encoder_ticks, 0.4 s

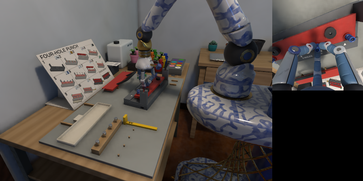R joints -18 26 -24 119 17 39 -51, 450 -20 85, -1 0 -100, 84 55 -1, 8, tips 0 -13 147, 11 6 147, -11 5 147. Torso joints 521. Base. Camera 209 743 453, 32 -83 -45, -94 -34 -3
1847,2342,1772,3404,2237,2490,1471,8,0,-13,147,11,6,147,-11,5,147,521,0,0,2048

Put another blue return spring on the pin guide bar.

1847,2342,1772,3404,2237,2490,1472,13,0,-14,147,12,7,147,-13,7,147,521,0,0,2048
